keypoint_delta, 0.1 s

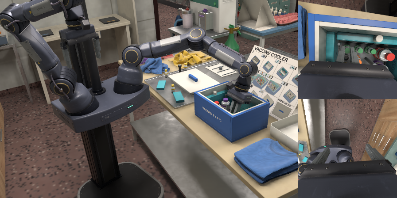R -277 379 1039, 0 100 0, -77 0 -63, 110. L 324 787 1223, -30 94 -15, -45 0 89, 15. Base. Camera 883, -5 48 88, 100 10 0

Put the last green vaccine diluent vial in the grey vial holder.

R500500500500500500500500500 L500510500507500487494500513 B500500500
